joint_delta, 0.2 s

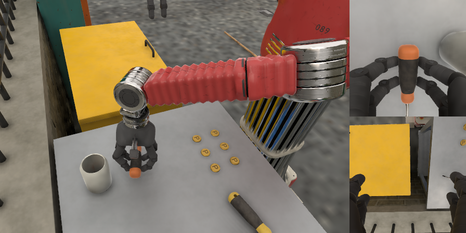R joints 117 41 -92 91 108 -103 -38, 521 -223 337, 0 0 -100, 0 100 0, 126, tips 18 -74 147, 18 74 147, -18 74 147, -18 -74 147. L joints 98 7 -120 49 -72 70 17, 678 111 55, 7 7 -100, 93 -37 4, 24, tips 19 20 147, 18 -20 146, -18 -19 146, -18 20 146. Torso joints 412. Camera 760 473 600, -32 -63 -71, -91 40 6

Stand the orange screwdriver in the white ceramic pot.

L566499468534508529495485t500485495i500521492m500519492r500481492
